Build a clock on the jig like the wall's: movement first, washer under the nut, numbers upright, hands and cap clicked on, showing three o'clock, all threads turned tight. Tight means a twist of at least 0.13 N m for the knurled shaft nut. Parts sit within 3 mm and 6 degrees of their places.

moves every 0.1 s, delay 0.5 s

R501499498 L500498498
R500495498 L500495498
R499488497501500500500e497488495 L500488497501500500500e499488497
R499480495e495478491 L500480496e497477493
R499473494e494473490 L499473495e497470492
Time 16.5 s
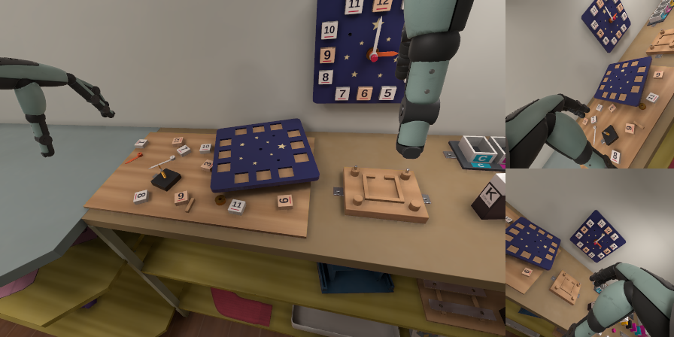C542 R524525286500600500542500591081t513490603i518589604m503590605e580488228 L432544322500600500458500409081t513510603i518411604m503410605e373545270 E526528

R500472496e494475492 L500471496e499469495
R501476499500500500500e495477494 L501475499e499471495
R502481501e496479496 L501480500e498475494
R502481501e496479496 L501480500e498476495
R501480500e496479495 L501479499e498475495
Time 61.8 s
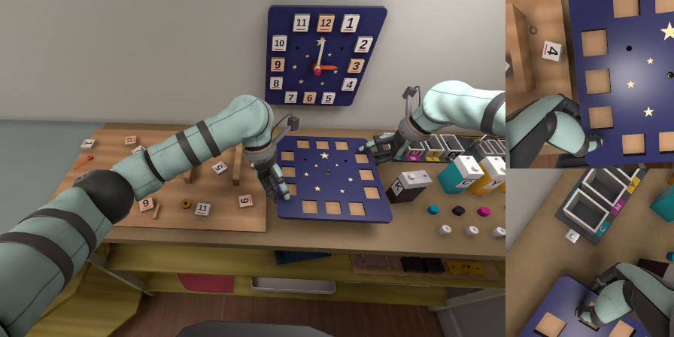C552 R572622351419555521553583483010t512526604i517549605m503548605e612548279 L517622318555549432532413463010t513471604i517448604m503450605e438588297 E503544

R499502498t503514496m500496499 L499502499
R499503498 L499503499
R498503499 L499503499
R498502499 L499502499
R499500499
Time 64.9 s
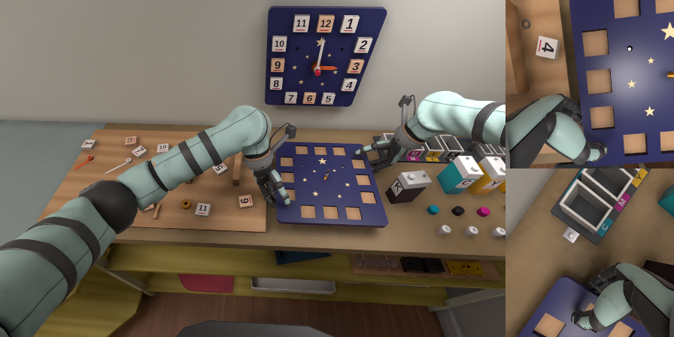C552 R573628351419555521553583483031t513518605i518561605m504561605e612551280 L517627318555549433532413463031t512482604i517439606m504439605e438592295 E503544

R498471499 L500471499
R498475499 L500475499e501487507
R498487498 L500487499
hold
L499498499
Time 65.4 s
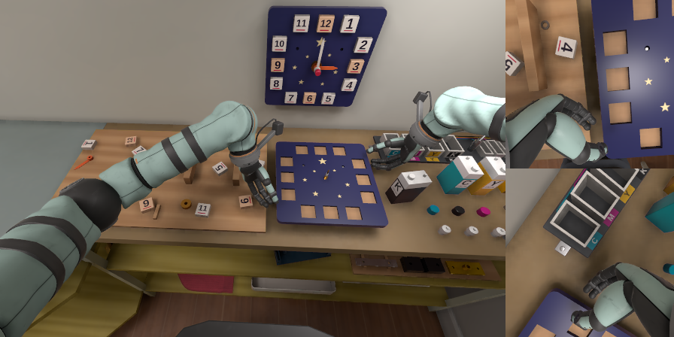C552 R580624351419555521553583483031t513518605i518561605m504561605e614550278 L510624318555549433532413462031t512482604i517439606m504439605e431590296 E503544

hold
hold
Li500499500m500501499
L499499499t500507501i499492501m500508495
Lt500517502i498482501m501521481
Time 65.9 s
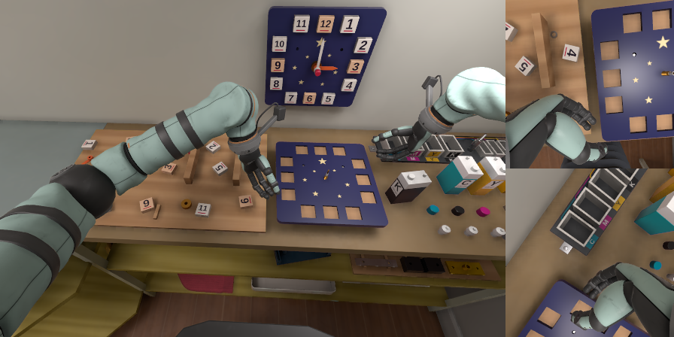C552 R580615351419555521553583483031t513518605i518561605m504561605e615545276 L510615318555549433532413462031t512482604i517439606m504439605e431585299 E503544

Lt500524500i496476499m501522468
Lt500522498i496479497m501516465
Li498488497m501506478
Li499495498m501502490
Lm500500495
hold
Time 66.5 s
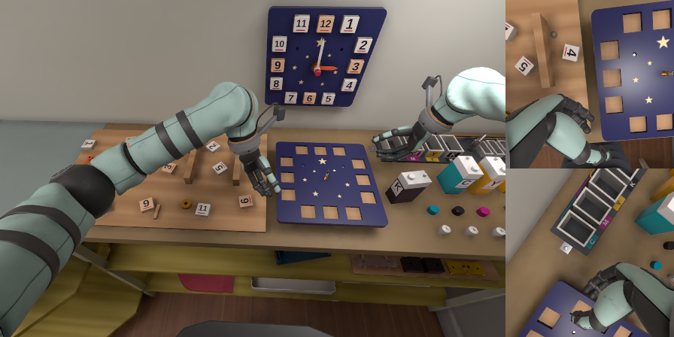C552 R580616351419555521553583483031t513518605i518561605m504561605e615545276 L510615318555549433532413463040t512492606i516427607m504453595e431585299 E503544

R499493499500498499500 L499496499t501493500i500504501m500499497
R499485499500494498500 L499492499t501489496i500509496
R500481500499489497500 L498490501501501501500t500485491i499512491
R500482500499485495500 L497492505503503502500t500487487i500509489
R501485499500483494500 L497495508504505503500t500489490i500508488
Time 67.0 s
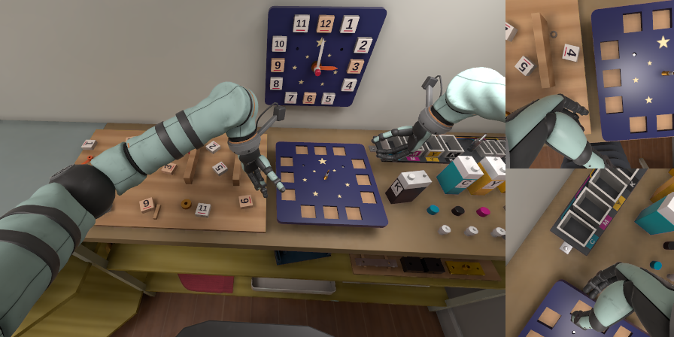C552 R580616351419555521553583483031t513518605i518561605m504561605e615545276 L510615318555549433532413463059t512510603i513413605m505464564e431585299 E503544

R502486498500483494500 L497497510505506504500t501489494i501509493
R503486497500483494500 L496497510506506504500t501490497i501510496
R503487496501482494500 L496497510506506504500t501494499i501509499
R504488496501482494500 L496498510506506504500i500505500
R505490495501483494500 L496498510506506503500t500499500i500504500
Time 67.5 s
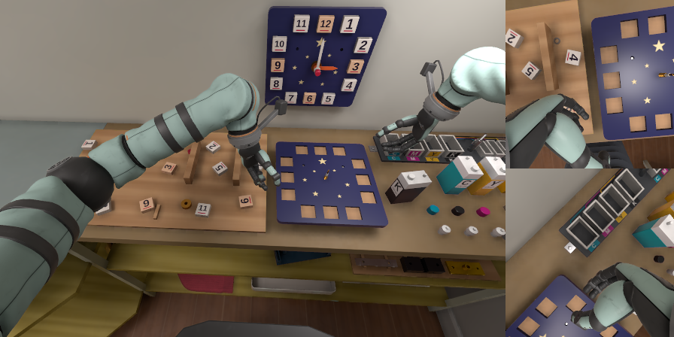C552 R580609351420560505560580492031t513518605i518561605m504561605e613543278 L509612320552552432533415459035t513493595i513428597m505463563e431582300 E503544

R506491495502483494500e496494502 L496498510506505503500
R507491494503482495500 L496497510506505503500t500499500e509499501
R507492493503482495500 L496498510506506503500t499500500
R507493493503483494500 L496498510506506503500t500498499i501503499m500500499
R507493493503483495500 L496498510507506503500t500499500i500501500m500501500
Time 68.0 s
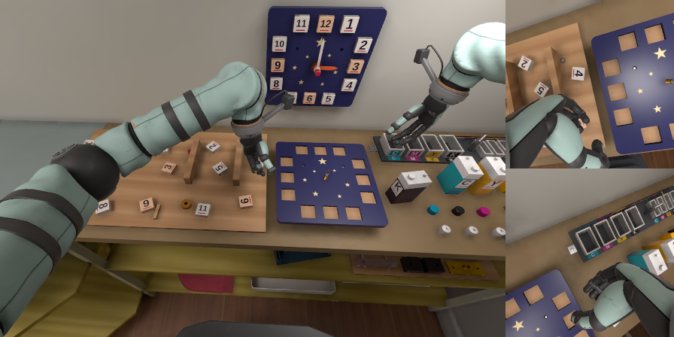C552 R583603349430569480567572515031t513518605i518561605m504561605e611540280 L507612326540563433533422447019t514483591i514440592m505463563e435577302 E503544

R507494493503483495500 L496498510507506503500t500498499i500502499
R507494493504483495500 L496497510506505502500t500499500i499499500
R507494492504483496500 L496498509506505502500
R507496492504482496500 L496498509507506502500m500499500
R508496492505482497500 L496498509507506502500
